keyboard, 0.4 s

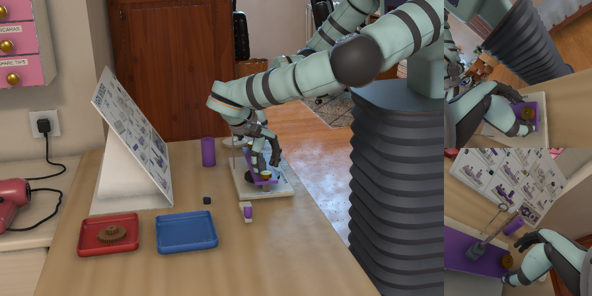R 55 451 1347, 0 100 0, -94 0 33, 50, tips 10 8 105, 21 71 106, 5 71 105. L 74 450 1126, 0 100 0, -72 0 -70, 47, tips 15 -10 104, 20 -70 106, 5 -70 105. Base. Camera 529, -2 34 94, 100 6 0

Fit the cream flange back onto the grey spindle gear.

R> a10 r30 w33 k2 q19 z30 thumb 1 -11 -2 index -1 11 -1 middle 1 12 0 L> a11 r26 s17 q28 z6
